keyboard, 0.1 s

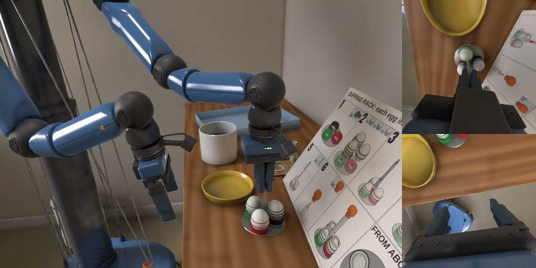R -99 366 495, 19 98 2, 4 1 -100, 94. L 120 357 515, 0 100 0, 100 0 8, 9. Base. Camera 463, -3 39 92, 100 7 0

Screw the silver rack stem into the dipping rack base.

L> f1 e12 x3
